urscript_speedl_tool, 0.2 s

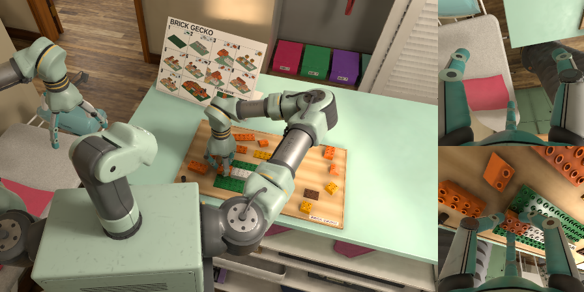R 25 933 705, 5 99 -10, 97 -7 -25, 30, tips 0 -21 145, 20 12 146, -22 13 146. L -410 735 702, 0 100 0, 100 0 7, 142, tips 0 82 147, 71 -41 147, -71 -41 147. Base. Camera 970, 1 76 65, 100 -2 0

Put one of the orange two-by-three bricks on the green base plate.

speedl(in_tool([-0.001, 0.002, 0.003, 0.14, 0.25, 0.00]), a=5) # right
rq_move(228) # right
set_thumb([0.000, 0.000, 0.000]) # right
set_index([0.000, 0.000, 0.000]) # right
set_middle([0.005, -0.004, -0.004]) # right
speedl(in_tool([0.000, 0.000, 0.000, 0.00, 0.00, 0.00]), a=5) # left
rq_move(0) # left
set_thumb([0.000, 0.000, 0.000]) # left
set_index([0.000, 0.000, 0.000]) # left
set_middle([0.000, 0.000, 0.000]) # left
set_base([0.000, 0.000, 0.00])
